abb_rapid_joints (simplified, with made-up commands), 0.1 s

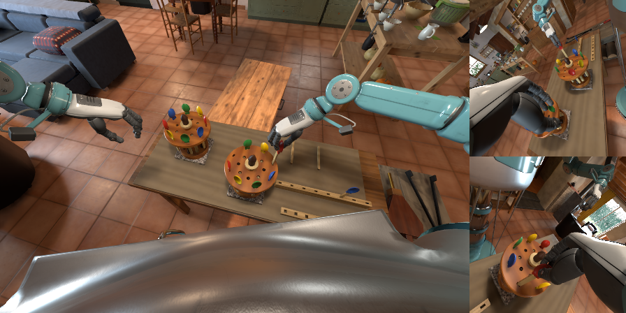R joints 67 61 -81 107 107 -56 -56, 381 -200 336, 0 4 -100, -1 100 4, 6, tips 15 37 125, 21 58 125, 4 58 125. L joints 44 60 -34 112 91 -76 -28, 407 249 425, 0 0 -100, -39 92 0, 28, tips 15 -25 125, 22 -68 126, 4 -68 125. Torso joints 519. Base. Camera 87 -9 781, 52 -7 -85, -13 -99 0
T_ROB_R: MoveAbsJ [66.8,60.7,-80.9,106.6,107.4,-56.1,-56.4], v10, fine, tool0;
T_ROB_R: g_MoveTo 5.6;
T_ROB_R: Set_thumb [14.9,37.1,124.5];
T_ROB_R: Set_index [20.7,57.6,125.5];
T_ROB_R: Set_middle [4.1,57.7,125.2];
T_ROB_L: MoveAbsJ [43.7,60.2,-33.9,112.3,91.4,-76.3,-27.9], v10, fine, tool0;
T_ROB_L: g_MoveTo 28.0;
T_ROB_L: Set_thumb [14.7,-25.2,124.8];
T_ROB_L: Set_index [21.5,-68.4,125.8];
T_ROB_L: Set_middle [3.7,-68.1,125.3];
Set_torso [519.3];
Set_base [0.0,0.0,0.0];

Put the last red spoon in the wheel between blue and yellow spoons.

T_ROB_R: MoveAbsJ [66.2,60.3,-81.0,106.1,107.1,-55.7,-57.0], v50, fine, tool0;
T_ROB_R: g_MoveTo 0.0;
T_ROB_R: Set_thumb [16.0,50.8,120.0];
T_ROB_R: Set_index [20.0,48.9,122.5];
T_ROB_R: Set_middle [4.3,53.0,123.3];
T_ROB_L: MoveAbsJ [43.7,60.3,-33.9,112.4,91.4,-76.3,-27.8], v10, fine, tool0;
T_ROB_L: g_MoveTo 28.1;
T_ROB_L: Set_thumb [14.9,-24.5,124.8];
T_ROB_L: Set_index [21.5,-67.6,125.8];
T_ROB_L: Set_middle [3.7,-68.5,125.3];
